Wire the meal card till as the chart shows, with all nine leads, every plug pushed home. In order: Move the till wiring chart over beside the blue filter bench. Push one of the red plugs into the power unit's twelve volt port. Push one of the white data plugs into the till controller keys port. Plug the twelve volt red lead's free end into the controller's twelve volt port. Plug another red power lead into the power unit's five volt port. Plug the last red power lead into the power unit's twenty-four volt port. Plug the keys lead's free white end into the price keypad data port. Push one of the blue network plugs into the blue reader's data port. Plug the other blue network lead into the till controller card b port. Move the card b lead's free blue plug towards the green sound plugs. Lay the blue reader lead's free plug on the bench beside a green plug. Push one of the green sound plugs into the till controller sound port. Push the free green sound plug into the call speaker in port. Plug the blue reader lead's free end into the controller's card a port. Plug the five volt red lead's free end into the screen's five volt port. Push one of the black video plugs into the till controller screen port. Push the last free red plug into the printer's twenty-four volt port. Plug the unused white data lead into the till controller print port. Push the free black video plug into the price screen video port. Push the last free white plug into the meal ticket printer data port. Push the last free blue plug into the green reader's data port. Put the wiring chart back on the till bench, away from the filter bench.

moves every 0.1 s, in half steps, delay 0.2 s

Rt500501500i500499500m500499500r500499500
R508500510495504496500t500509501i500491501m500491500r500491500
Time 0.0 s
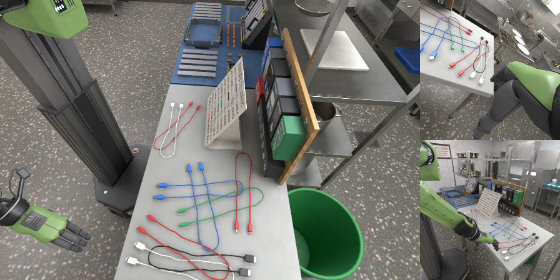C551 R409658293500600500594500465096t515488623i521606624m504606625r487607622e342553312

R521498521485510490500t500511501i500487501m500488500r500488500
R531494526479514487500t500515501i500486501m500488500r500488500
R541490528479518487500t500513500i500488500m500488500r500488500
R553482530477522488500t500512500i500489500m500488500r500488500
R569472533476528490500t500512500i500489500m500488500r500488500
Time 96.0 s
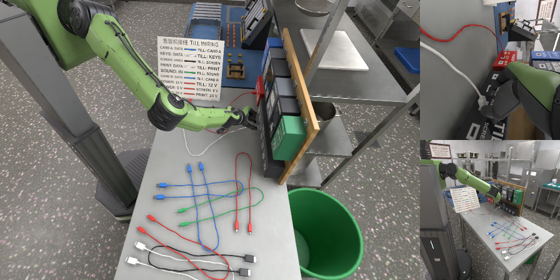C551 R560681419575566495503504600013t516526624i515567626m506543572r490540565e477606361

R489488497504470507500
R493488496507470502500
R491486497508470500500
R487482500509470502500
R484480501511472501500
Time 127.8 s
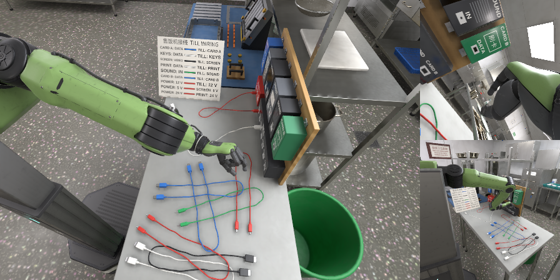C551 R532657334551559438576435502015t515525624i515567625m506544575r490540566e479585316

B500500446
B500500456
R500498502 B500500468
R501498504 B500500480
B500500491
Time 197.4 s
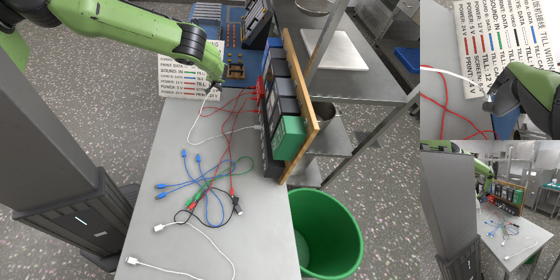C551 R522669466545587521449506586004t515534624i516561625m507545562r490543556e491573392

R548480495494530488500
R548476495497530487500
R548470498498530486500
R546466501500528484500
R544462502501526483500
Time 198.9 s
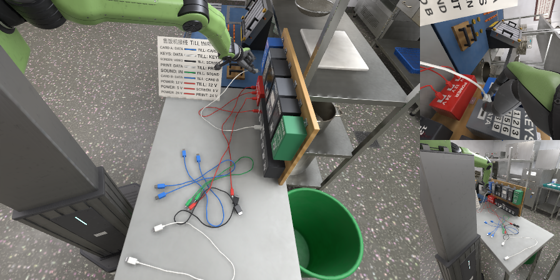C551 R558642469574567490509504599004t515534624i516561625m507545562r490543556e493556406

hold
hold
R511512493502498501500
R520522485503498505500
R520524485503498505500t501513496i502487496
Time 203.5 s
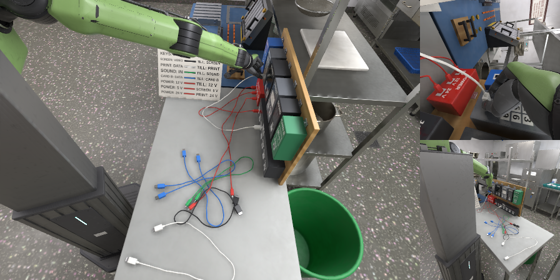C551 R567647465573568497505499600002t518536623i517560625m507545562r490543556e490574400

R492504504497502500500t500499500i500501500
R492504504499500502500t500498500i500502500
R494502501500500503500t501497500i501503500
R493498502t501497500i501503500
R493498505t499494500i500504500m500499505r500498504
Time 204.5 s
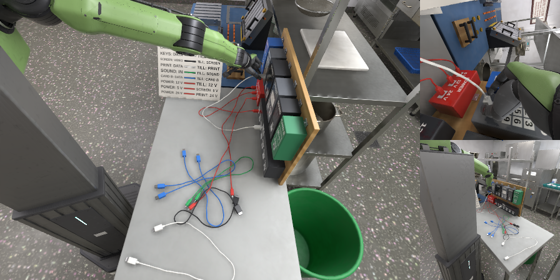C551 R565648466572569496505500600013t516527624i516567625m507543570r490540563e491571400

R497486495497502500500m500500502
R488480496494504501500m500500501
R480474499493506499500
R471478505497510495500t500498500i500502500
R462488506502516488500
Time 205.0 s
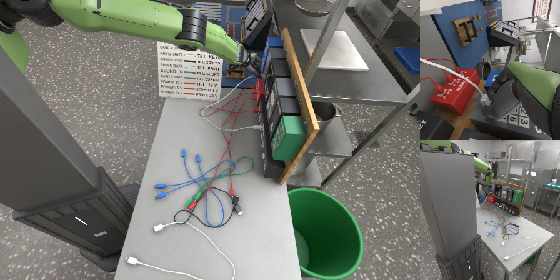C551 R565645465572569493507503600013t515527625i516567626m506543574r490540566e492565400

R460494501507518482500t500498500
R463494496509520479500i499501500
R463496488508522481500
R456498485505522481500
R447500483501522486500
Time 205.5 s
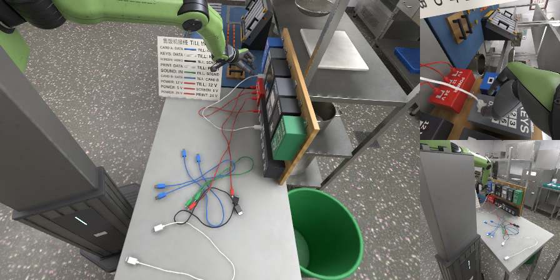C551 R555641466579559483523497597016t515525625i515569626m506543574r490540566e493558404

R441502484499520489500
R440504482498518493500
R439508480495516496500
R436510477493514499500
R435510476492512501500
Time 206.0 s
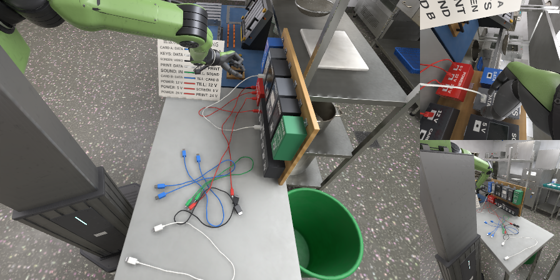C551 R540642460580551468540493591017t515525625i515569626m506543574r490540566e492568399

R432510473490510502500
R427512469489506504500
R425516465488504506500
R426518458488502508500
R425520453487498510500
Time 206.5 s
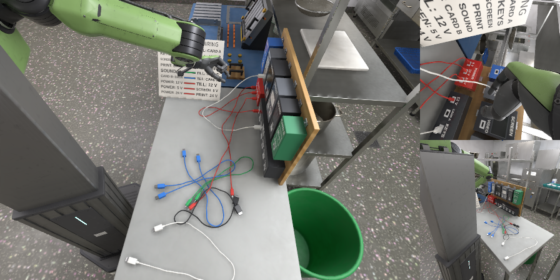C551 R523645453576549458548501588017t515525625i515569626m506543574r490540566e490574395

R426520445486494512500
R427520441487492513500
R429520435487492516500
R430520431487492516500
R431518426486492517500
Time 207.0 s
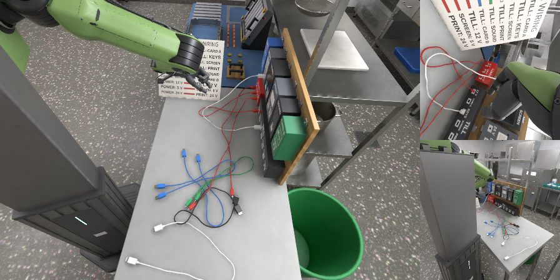C551 R500650438573551454543518589017t515525625i515569626m506543574r490540566e489579386

R433516423488492518500
R435514422488492521500
R436510423490494522500
R438508427490496522500
R441506437491498521500
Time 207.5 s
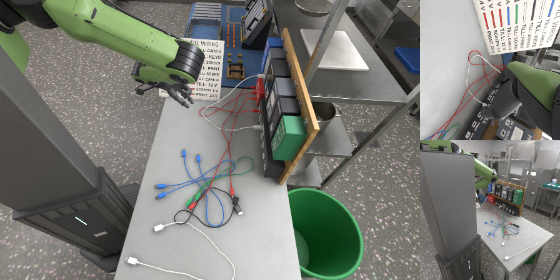C551 R482654417567558454531534589017t515525625i515569626m506543574r490540566e490577375

R446504449495500519500
R462502467497502513500
R481502485499502507500
hold
hold
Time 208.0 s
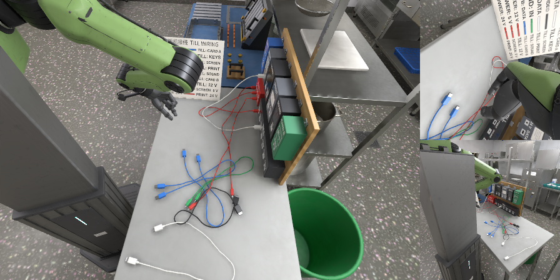C551 R469655404557566452523543587017t515525625i515569626m506543574r490540566e488577367

hold
hold
R500498500
R500490500e498492499
R499474502e498478499
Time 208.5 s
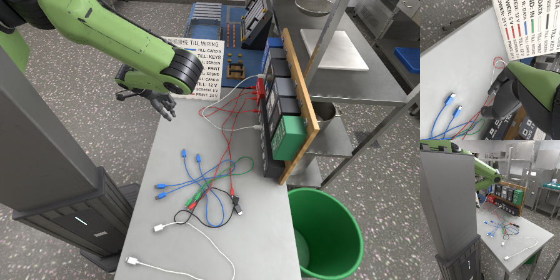C551 R469655404557567452523543587017t515525625i515569626m506543574r490540566e488577367

R499464502e498466499
R500466500e500466500
R500478500e500478500
Re500494500
R500500500
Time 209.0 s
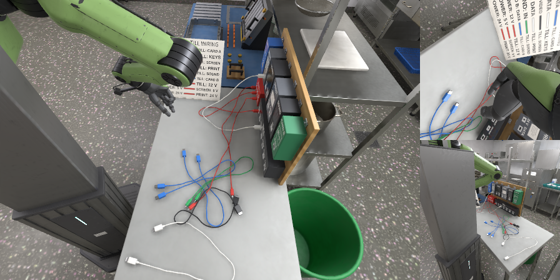C551 R468648404557567452523543587017t515525625i515569626m506543574r490540566e488571366

hold
hold
B500500499
B500500490
B500500474
R501500498 B500500456
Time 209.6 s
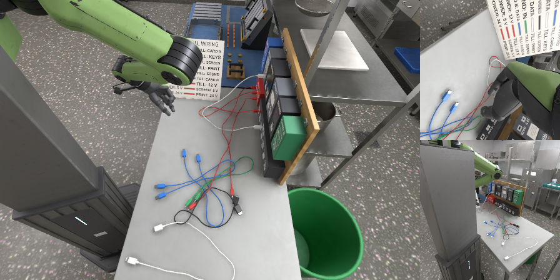C551 R469648404557567451524543587017t515525625i515569626m506543574r490540566e488570365

B500500444
R501500496 B500500438
B500500438
B500500445
B500500458
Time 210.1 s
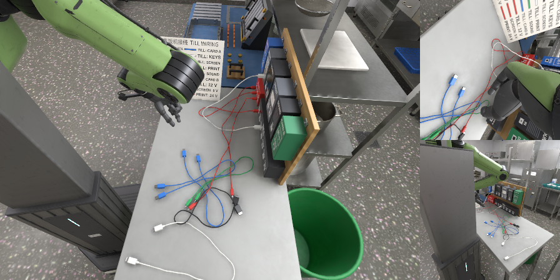C551 R476648388548567443538543582017t515525625i515569626m506543574r490540566e489570348

B500500476
B501500490
R499500504 B504500492
B510500483
R499500502 B516500470
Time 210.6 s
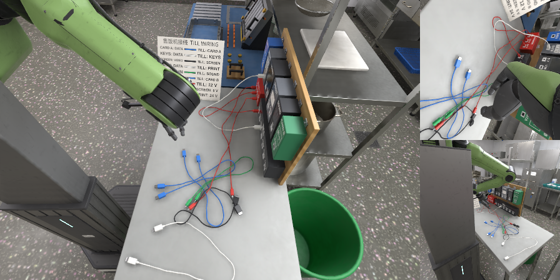C551 R480648374540567437548543576017t515525625i515569626m506543574r490540566e487569333

B521499459
R502500501 B526499449
B530498442
R500500500 B534498435
B537498430
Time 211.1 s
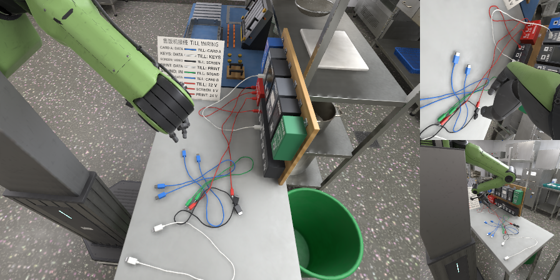C551 R482648370530567432559543568017t515525625i515569626m506543574r490540566e483569327

B539497425
B540497422
B541497423
B540497424
B538497426
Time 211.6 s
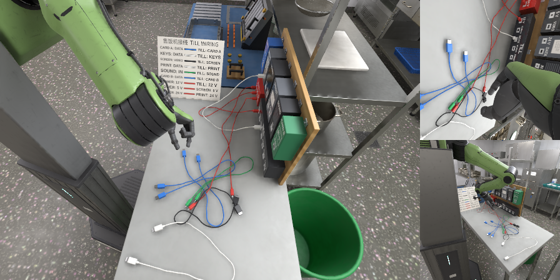C551 R485648362512567426574543551017t515525625i515569626m506543574r490540566e476569321

B537497430
B534498436
B530498443
B525498451
B521499461
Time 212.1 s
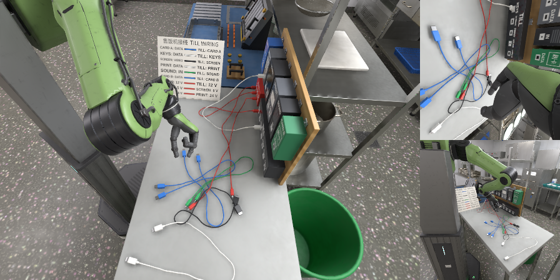C551 R486648352490567426586543527017t515525625i515569626m506543574r490540566e464569315

B516499472
B510499481
R501500502
hold
hold
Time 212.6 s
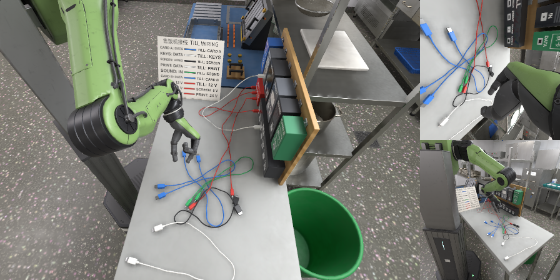C551 R485648349481566428588543517017t515525625i515569626m506543574r490540566e460570314

hold
hold
hold
R483504510503498507500 B500500500
R466510516508494512500
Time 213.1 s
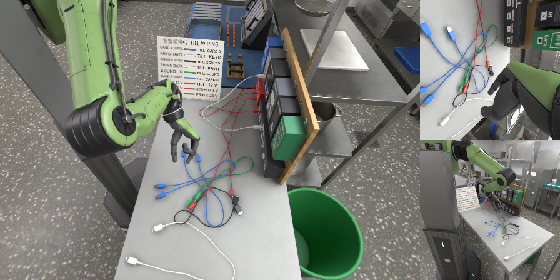C551 R485648348481567428589543517017t515525625i515569626m506543574r490540566e460570314

R475506512
R491502504
hold
hold
hold
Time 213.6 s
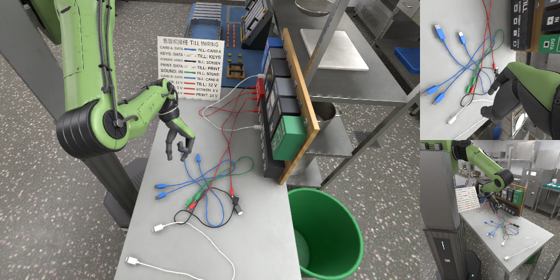C551 R480649351480568430586547521017t515525625i515569626m506543574r490540566e456571314

R497500499500500500500
R494504496499508498500
R492514488496524495500
R489524481494536492500
R482532475493544490500
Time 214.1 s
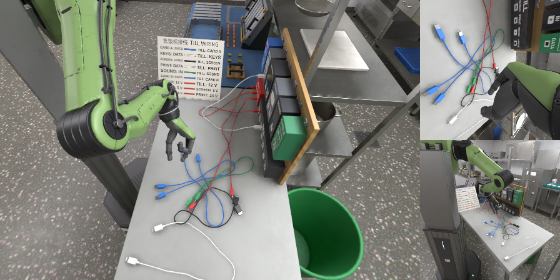C551 R480650350478568430586547519017t515525625i515569626m506543574r490540566e455572314

R478536473490548489500
R477536471489548490500
R478534473489542490500
R481530478489536492500
R486520484492526493500
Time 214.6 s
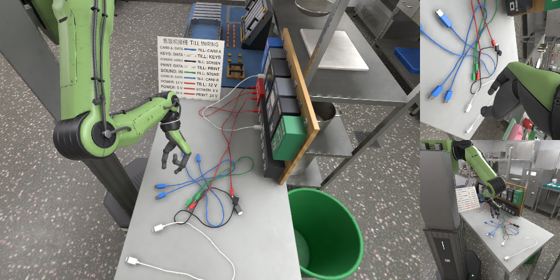C551 R474658344457566438590539479017t515525625i515569626m506543574r490540566e446582319

R494508492
hold
hold
hold
hold
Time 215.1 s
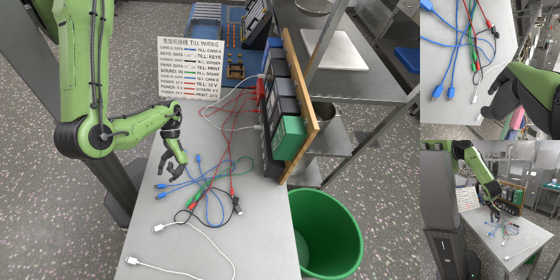C551 R471663341449565444585533460017t515525625i515569626m506543574r490540566e443586321

hold
R501500502
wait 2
R500500500
hold
B501500501
B509500507
B523500517
B533501525
B531501526
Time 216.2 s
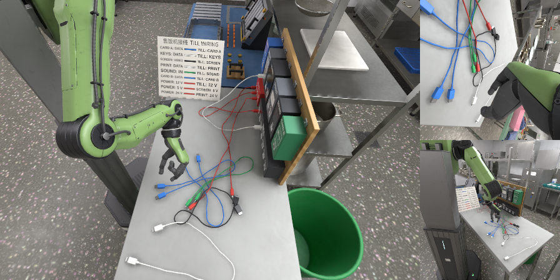C551 R474663344450565443586533462017t515525625i515569626m506543574r490540566e447586325

B519501516
B506500508
B499500506
B498500506
hold
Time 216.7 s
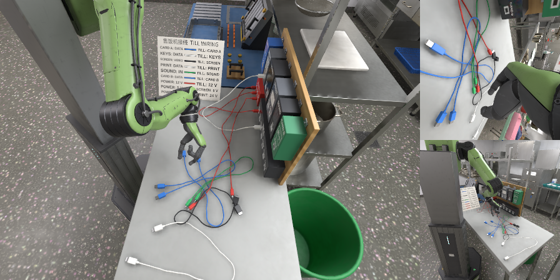C551 R486663357453564440588533467017t515525625i515569626m506543574r490540566e459586335

hold
hold
hold
R496500495500500500500
hold
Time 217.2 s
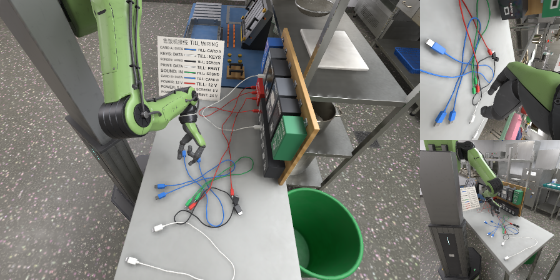C551 R486663357454565439589533468017t515525625i515569626m506543574r490540566e459586335

R501500502
hold
hold
hold
R488514485495514498500
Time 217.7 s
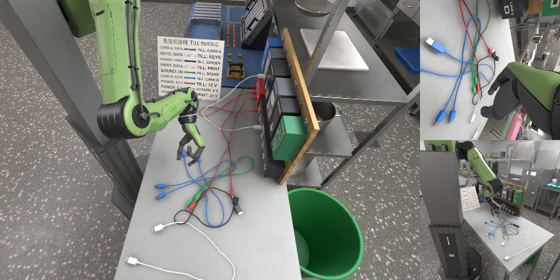C551 R486663357453564439588533467017t515525625i515569626m506543574r490540566e459586335

R478530474489528493500
R473542467486538490500
R468548465482542487500
R465548462479544484500
R462544461479542484500
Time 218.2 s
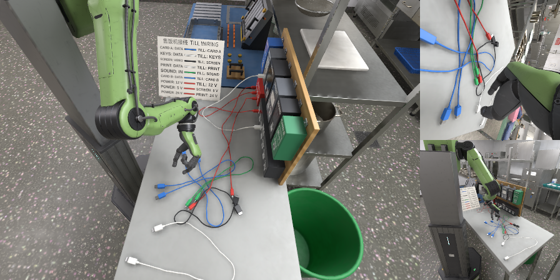C551 R480672350442562447578523442017t515525625i515569626m506543574r490540566e454592340

R462542461477540485500
R465544462477536485500
R472548470483528489500
R480546480489520493500
R490528489494510496500
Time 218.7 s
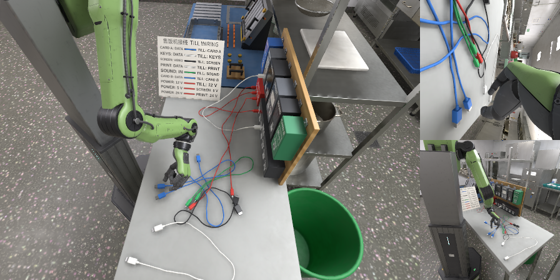C551 R469684341433561457554500416017t515525625i515569626m506543574r490540566e451600348

hold
R500500500500500500500
hold
R498502501t500501500i500499500
R494512496501502502500t500506499i500494499
R489522493499504503500t500503500i500497500
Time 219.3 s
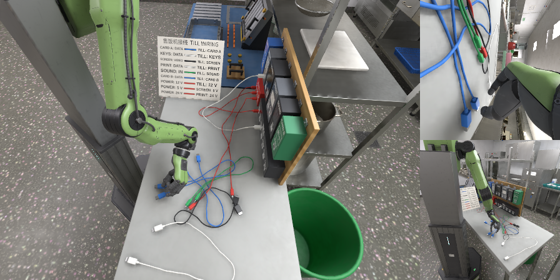C551 R468688339432561458550497414016t515525625i515569626m506543574r490540566e451602350

R489524493501504502500t500506499i500494499
R492524495t500499500i500501500
R494522496502502499500i500501500
R497518499502502499500t500502501i500498501
R497512499502500499500
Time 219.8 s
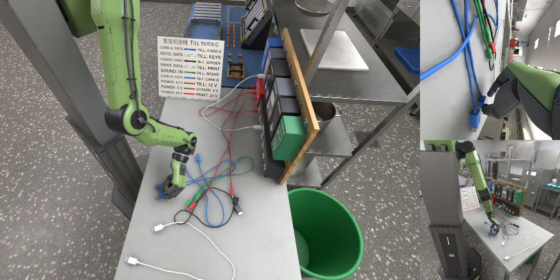C551 R465694338430560461547498412011t515528624i515565625m506543574r490540566e451605354

R498508501502500499500t501504500i500495500
Rt502505500i501493500
Rt502505500i501493500
Rt501500500i501495499
Rt501506498i501491497m500500499
